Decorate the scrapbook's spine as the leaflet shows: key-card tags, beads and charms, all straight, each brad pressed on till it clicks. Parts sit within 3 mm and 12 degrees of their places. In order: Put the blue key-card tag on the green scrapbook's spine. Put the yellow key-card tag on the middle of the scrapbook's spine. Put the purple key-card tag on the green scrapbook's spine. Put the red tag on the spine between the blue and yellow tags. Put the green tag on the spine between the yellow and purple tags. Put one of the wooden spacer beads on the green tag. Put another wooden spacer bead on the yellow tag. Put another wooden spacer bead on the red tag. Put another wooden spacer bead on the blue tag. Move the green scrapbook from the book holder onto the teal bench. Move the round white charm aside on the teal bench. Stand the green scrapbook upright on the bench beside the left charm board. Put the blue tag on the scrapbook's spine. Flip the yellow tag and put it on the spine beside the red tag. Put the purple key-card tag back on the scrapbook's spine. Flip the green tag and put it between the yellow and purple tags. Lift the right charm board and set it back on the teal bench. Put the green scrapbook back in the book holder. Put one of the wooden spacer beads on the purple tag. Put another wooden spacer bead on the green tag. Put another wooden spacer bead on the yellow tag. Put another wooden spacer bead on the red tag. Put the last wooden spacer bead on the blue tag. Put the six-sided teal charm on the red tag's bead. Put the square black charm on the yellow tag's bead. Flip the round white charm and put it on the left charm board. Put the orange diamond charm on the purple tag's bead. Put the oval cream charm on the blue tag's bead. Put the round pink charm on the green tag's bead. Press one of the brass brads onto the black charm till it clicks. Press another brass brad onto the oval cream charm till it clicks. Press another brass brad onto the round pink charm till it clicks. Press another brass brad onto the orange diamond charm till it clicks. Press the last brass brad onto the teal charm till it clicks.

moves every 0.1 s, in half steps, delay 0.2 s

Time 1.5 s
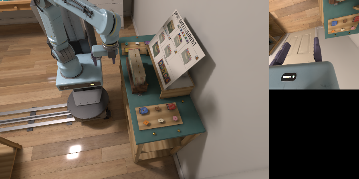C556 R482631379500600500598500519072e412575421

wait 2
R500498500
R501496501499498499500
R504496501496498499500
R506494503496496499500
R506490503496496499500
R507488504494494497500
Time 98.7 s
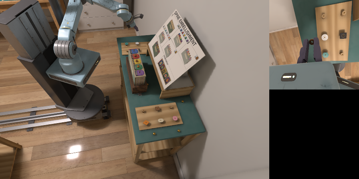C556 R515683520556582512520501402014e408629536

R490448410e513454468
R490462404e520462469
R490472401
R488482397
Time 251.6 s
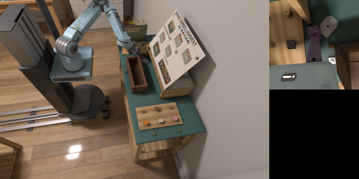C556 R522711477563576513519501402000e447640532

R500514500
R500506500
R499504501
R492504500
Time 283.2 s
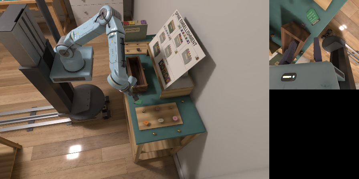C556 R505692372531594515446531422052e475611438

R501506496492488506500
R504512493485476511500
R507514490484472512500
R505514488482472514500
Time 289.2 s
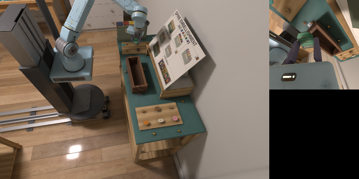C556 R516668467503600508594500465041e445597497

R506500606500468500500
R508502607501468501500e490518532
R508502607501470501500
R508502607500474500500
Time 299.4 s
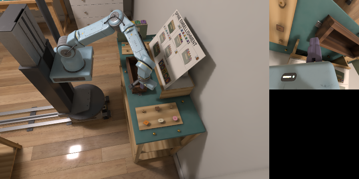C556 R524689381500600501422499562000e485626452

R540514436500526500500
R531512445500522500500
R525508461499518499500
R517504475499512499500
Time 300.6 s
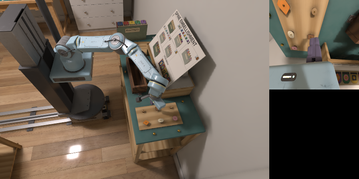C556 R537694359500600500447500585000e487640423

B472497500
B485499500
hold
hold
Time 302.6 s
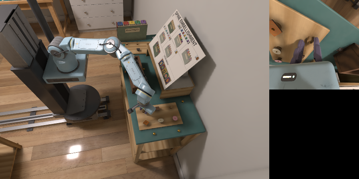C556 R523712357500600500423500564028e479647424

hold
hold
R500500500499500499480
hold
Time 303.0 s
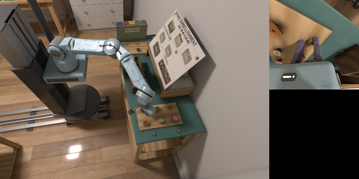C556 R524713356500600500423500564028e479649422

R500498500500500500500
R501500499
hold
hold
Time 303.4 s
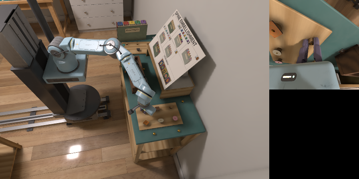C556 R524712356500600500423500564015e479648423

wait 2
R497500500
R486500498
R471500496
R464500495
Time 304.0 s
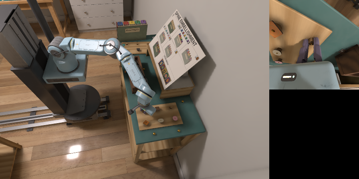C556 R523713356500600500423500564015e479649423

R463498493
R463498493
R461498492
R460498493
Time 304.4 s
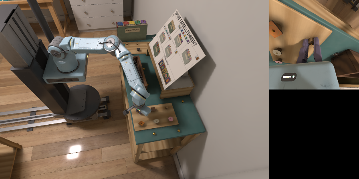C556 R516713354500600500423500564015e479646425

R463500493
R467500494
R473498494
R486498498
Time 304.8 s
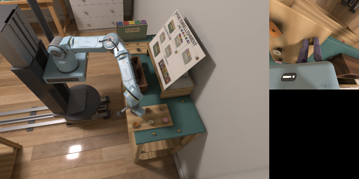C556 R508713353500600500423500564015e478643427

R494500500500500500513
hold
hold
hold
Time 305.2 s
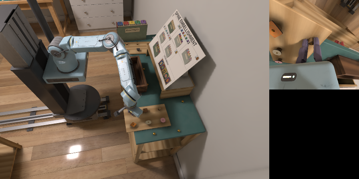C556 R505713352500600500423500564021e478642427

hold
hold
R499486501
R494472503e498488509
R492470500498496496500
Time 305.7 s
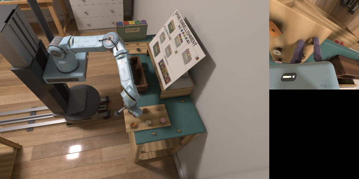C556 R505712352500600500423500564028e478642427

R490476496497490492500
R488484489497482486500
R487496485495476482500
R485502481495472479500
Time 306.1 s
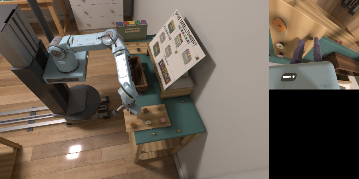C556 R503706352505600498420505559028e477638429

R486500482495472479500
R485500481495472476500
R485502481495472476500
R485500481493472478500
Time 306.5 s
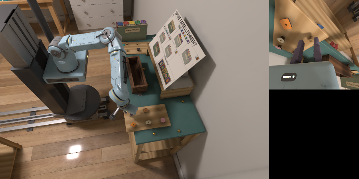C556 R500706348521598497411520541028e475634427

R485502484495472479500
R485500484495472479500
R485500484495474479500
R485500484495474479500e484496464
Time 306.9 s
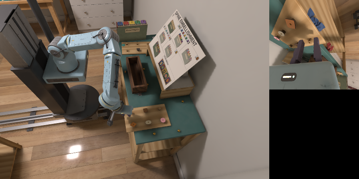C556 R496706344537593499409537521028e472631422

R485500484493472478500e484498461
R485500484495472476500
R487500485496476475500
R490506488497480473500
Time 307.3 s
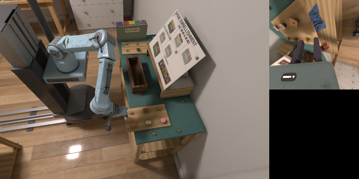C556 R493706341552585504415552500028e468629414

R491510492500484470500
R494514495503490467500
R497516497505496464500
R500516500507498466500
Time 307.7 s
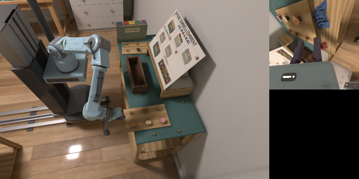C556 R491708338568573512429569488028e463628403

R500516500507500466500
R500516500508500464500
R500516500507500463500e471526449
R500516500505500464500
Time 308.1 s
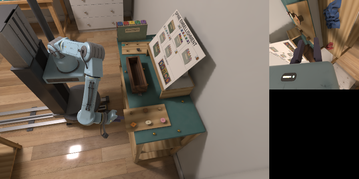C556 R491711338584552515449586491028e456630392

R499516501507500466500
R499516499507500466500
R500516500507500466500
R511512502506500470500
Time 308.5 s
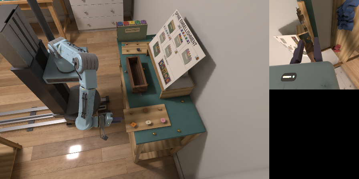C556 R491715338595526517474596495028e449636381

R526506505505500477500
R541504508504500484500
R549502509501500490500
R550500510501500493500
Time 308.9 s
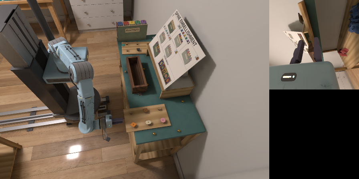C556 R495717339598506518494600499028e444644372

R544498508503500494500
R529492504
R513484504
R504488501499500499500
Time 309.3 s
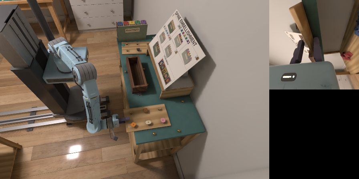C556 R505717341598500518500600500028e447647374

hold
hold
R500498500500500500472
hold
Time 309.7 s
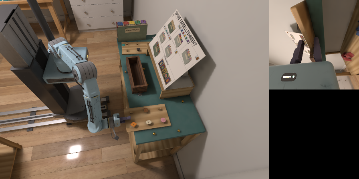C556 R506715341598500518500600500028e447646374

hold
hold
hold
hold
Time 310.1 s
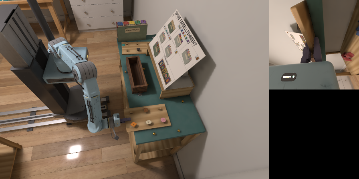C556 R506715341598500518500600500008e447646375

hold
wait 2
R500496500
R500484500499500501500
R500470500499500504500
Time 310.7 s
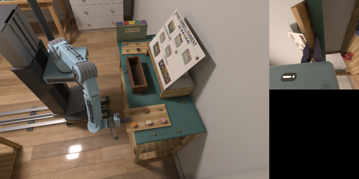C556 R506715341598501518499600500007e447646375

R500458500499500507500
R501450499499500513500e511450535
R504442501497500521500
R509438502494500527500
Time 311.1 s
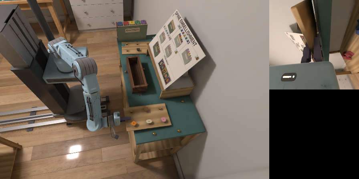C556 R506709341598506518495600499007e448640378

R507434501493500529500
R507432501494500530500
R506432500494498530500
R506430500494498530500
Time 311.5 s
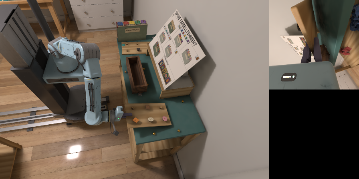C556 R507696341595527517474596495007e452626390

R504432501494500530500
R506436503496500529500
R506444500494500524500
R504452498495500520500
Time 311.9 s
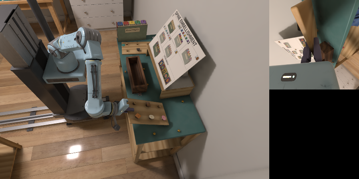C556 R508682341585551516450586490007e453615403

R503464500498500514500
R501474501498500509500
R500488500
hold
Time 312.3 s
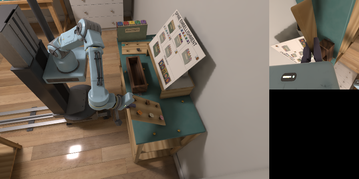C556 R509671341574565514436576488007e453611408

hold
hold
hold
hold
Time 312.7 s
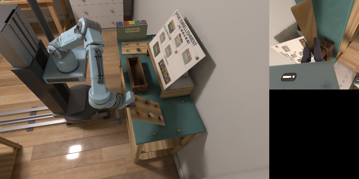C556 R509670341573567514434574487007e453610409

R492506517501500496500e503496511
R484512532502500491500
R486514536502500491500
R491516530502500491500
R501514520501498493500
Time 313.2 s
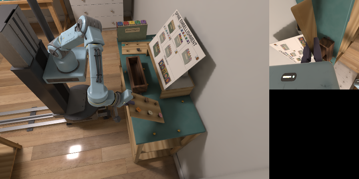C556 R507672346575564514437577488007e453609412

R510510509501498493500
R523514505502500491500
R534520507504500487500
R544524508504500484500
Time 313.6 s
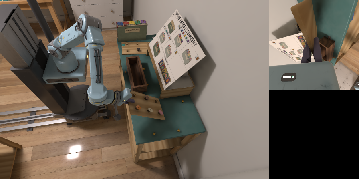C556 R508675349578560516441580488007e453608413

R549526509502500483500
R554526512502500483500
R554526512504500484500
R556526510504500484500e525538493
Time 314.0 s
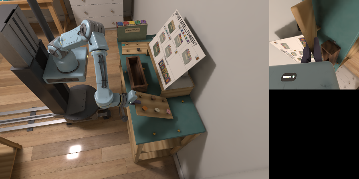C556 R518681351584551517450586490007e456613411

R556524510504500484500
R559524513502500486500
R557522512502500486500
R557520512504500487500
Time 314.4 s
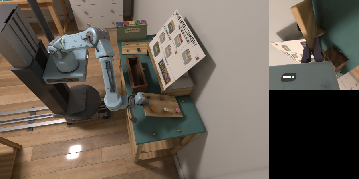C556 R531687354589541518459591492007e461621410

R553518510502500489500
R539512508
R526508507
R514506505499500501500
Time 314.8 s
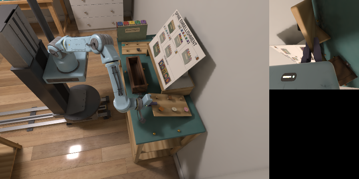C556 R543691356592534518466594493007e466629408

R506504503499500507500
R491494498499500507500
R476482494498500509500
R467476492498500511500
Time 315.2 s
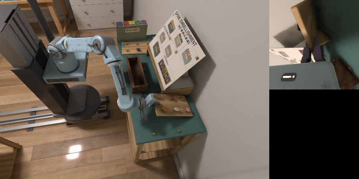C556 R545692357591538518463593493007e467631410

R463476493498500514500
R466474493498500514500
R467474494498500514500
R469472493495500514500
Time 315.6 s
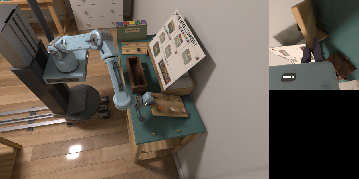C556 R538687355587546517455589491007e465625411

R470472494496500513500
R470472494499500513500e492480515
R473472494498500511500
R474472495496500513500
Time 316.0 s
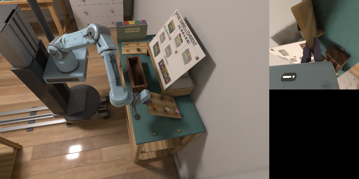C556 R531682354581556516445583489007e462619414

R473472494498500514500
R476472494496500516500
R477472495496500516500
R479472497496500516500
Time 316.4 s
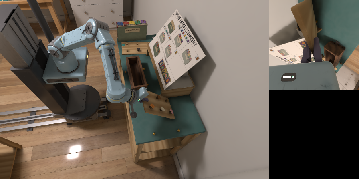C556 R525676353574566515435575487007e461615417

R479474497496500516500
R481476497498500514500
R483478495498500514500
R487482496498500511500
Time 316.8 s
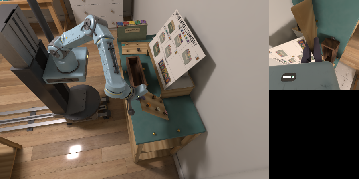C556 R521671352565575513426566485007e459612419

R490488499497500506500
R486492498
R480494498500500500500
R486488498
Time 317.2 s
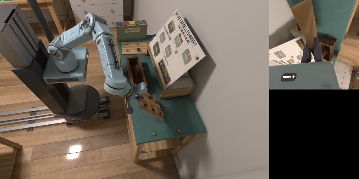C556 R518667351558580511421560484007e458611420

R499480499
R506480500
R504482501
hold
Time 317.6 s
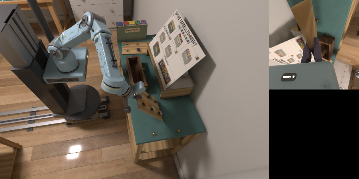C556 R516665351558581511421559484007e457609420

R501494501
hold
R500498500
R498500496
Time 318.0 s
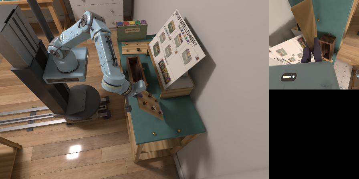C556 R516663351558581511421559484007e456609420

R498500479
R497500462
R495500444
R493500437
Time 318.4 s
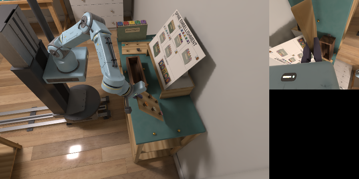C556 R516663348558581511421559484007e456609418

R495504449
R497510468
R499516486
R498518496500500500500
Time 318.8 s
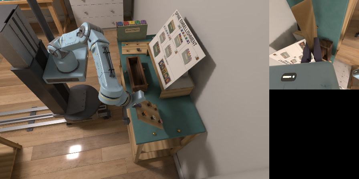C556 R515664337558581511421559484007e455615407

R498510511
R497502521
R494498527
R493498531
